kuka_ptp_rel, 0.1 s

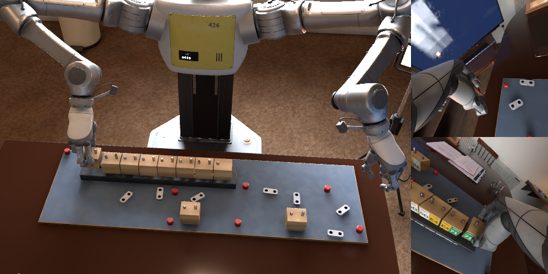R joints 104 88 -112 138 51 -55 87, 562 -289 89, 0 0 -100, 100 0 0, 37, tips 14 23 134, 26 76 136, 7 77 135, -11 47 60. L joints 105 91 -111 113 66 -67 89, 640 500 137, 0 0 -100, -77 -64 0, 14, tips 16 -29 122, 18 -72 124, 7 -47 80, -11 -43 72. Torso joints 502. Base. Camera 1442 102 1116, -69 -5 -72, -7 100 1

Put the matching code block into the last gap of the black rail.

R: GRIP(22.4)
L: GRIP(13.7)
